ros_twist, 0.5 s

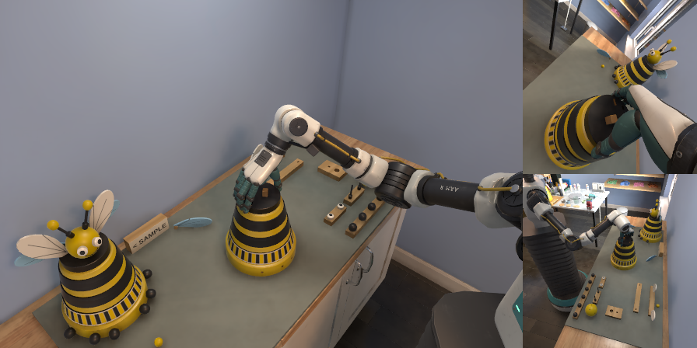R 506 -426 223, 2 -1 -100, 69 73 1, 96, tips 15 -14 122, 20 107 123, 4 107 125, -12 104 122, -28 103 103. Base. Camera 435 333 928, 7 -77 -63, -100 -9 -1

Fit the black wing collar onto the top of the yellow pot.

twist: {linear: {x: 0.000, y: 0.001, z: 0.003}, angular: {x: 0.01, y: -0.01, z: 0.00}}
gripper: {position: 0.096}
thumb: {thumb_x: 0.003, thumb_y: -0.044, thumb_z: -0.009}
index: {index_x: 0.003, index_y: 0.025, index_z: -0.008}
middle: {middle_x: 0.000, middle_y: 0.020, middle_z: -0.004}
ring: {ring_x: -0.002, ring_y: 0.013, ring_z: -0.002}
little: {little_x: 0.000, little_y: 0.004, little_z: -0.002}
cmd_vel: {linear: {x: 0.000, y: 0.000}, angular: {z: 0.000}}
